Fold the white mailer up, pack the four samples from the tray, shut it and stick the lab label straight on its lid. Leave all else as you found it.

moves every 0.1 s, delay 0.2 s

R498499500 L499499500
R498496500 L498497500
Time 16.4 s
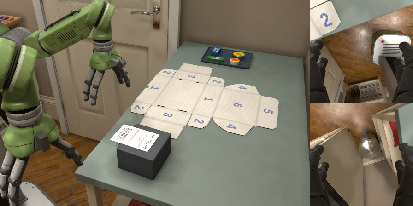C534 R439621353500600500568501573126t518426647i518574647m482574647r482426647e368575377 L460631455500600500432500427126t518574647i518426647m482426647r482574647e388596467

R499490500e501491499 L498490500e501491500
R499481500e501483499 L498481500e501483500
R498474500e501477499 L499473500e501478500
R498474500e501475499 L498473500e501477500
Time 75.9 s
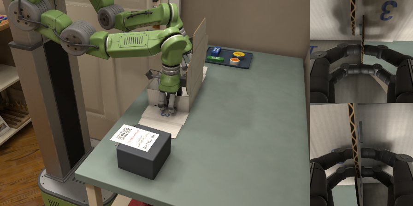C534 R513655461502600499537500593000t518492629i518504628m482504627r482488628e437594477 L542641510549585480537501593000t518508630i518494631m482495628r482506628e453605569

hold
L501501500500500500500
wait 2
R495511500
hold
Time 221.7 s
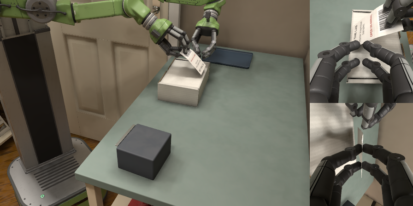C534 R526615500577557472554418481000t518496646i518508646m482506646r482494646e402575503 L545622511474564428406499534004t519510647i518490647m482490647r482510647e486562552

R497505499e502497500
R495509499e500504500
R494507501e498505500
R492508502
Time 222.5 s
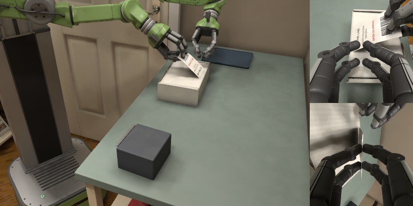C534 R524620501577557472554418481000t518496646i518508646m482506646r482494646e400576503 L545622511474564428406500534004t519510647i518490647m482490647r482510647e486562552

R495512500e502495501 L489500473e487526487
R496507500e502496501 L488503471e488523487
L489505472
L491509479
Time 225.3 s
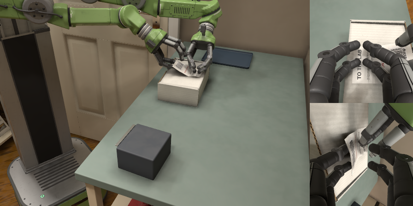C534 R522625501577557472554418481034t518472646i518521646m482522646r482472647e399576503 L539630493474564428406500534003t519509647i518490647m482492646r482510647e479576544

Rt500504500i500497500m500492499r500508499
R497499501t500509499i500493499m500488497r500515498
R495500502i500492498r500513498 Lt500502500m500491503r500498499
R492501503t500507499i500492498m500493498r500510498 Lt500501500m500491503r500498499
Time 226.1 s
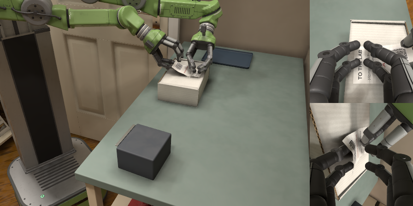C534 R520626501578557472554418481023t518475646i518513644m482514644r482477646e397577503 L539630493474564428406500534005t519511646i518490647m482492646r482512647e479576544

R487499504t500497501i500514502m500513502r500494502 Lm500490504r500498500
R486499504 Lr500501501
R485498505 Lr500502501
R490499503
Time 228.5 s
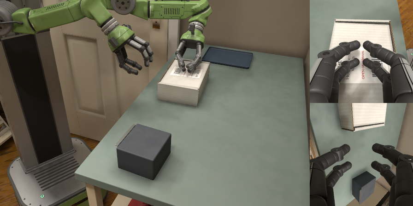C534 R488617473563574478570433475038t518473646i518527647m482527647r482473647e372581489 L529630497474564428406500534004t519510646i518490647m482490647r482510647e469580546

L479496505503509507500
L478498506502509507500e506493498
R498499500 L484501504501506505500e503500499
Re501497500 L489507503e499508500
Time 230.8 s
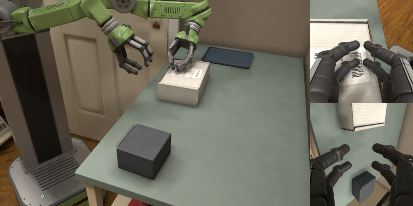C534 R488617473563574478570433475041t518471647i518528647m482528647r482472647e372580489 L519630500458563435412489546009t519513647i518488647m482486648r482512647e469579546

Re501498500 L517467539m500494498e521477517
L520477547t500505500m500501499e526477521
R498500501e501499500 L522485551e529475524
L522486551
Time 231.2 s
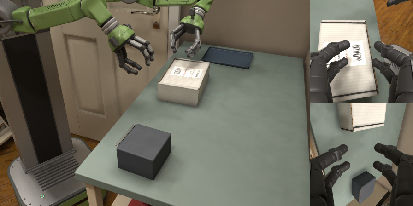C534 R488616473563574478570433475045t518469647i518531647m482530647r482470647e371579489 L526618512458563435412489545043t519530647i518471647m482467647r482529647e474570550

L518489543
L514490533
L507494518
L501497507
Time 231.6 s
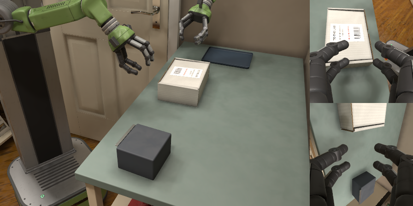C534 R488617474563574478570433475045t518469647i518531647m482530647r482470647e371579489 L535613531458562434412488545044t519530647i518470647m482469647r482531647e485560559

hold
hold
hold
hold
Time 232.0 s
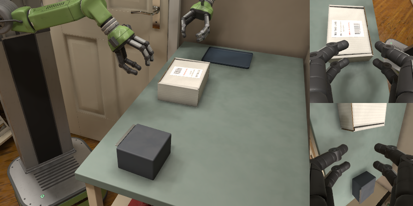C534 R488617473563574478570433475045t518469647i518531647m482530647r482470647e371579489 L537612534458563435412489545044t519530647i518470647m482469647r482531647e488557562

hold
hold
hold
hold
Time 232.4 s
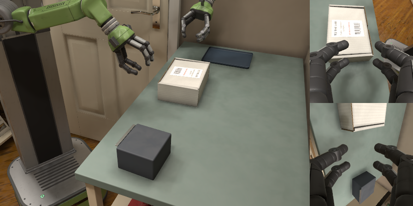C534 R488617474563574478570433475045t518469647i518531647m482530647r482470647e371579489 L537612534458563435412489545044t519530647i518470647m482469647r482531647e488557562

hold
hold
hold
hold
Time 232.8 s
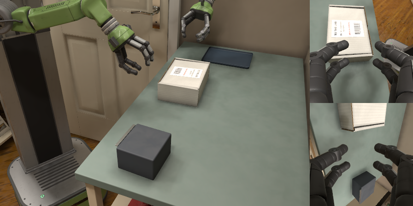C534 R488617474563574478570433475045t518469647i518531647m482530647r482470647e371579489 L537612534458563435412489545044t519530647i518470647m482469647r482531647e488557562

hold
hold
hold
hold
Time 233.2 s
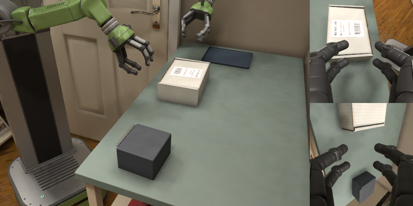C534 R488617474563574478570433475045t518469647i518531647m482530647r482470647e371579489 L537612534458563435412489545044t519530647i518470647m482469647r482531647e488557562

done
